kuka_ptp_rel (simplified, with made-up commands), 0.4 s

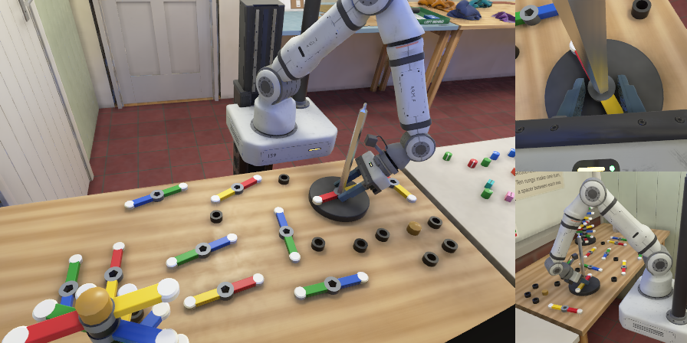R joints -29 35 118 -34 66 -20, 421 71 924, -19 -68 -71, -96 27 0, 43. Torso joints 520. Base. Camera 983 -379 1522, -73 26 -63, 30 95 5

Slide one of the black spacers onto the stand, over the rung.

PTP_REL {A1 -1.68, A2 0.88, A3 -11.34, A4 5.40, A5 9.22, A6 -4.10}
GRIP(46.5)
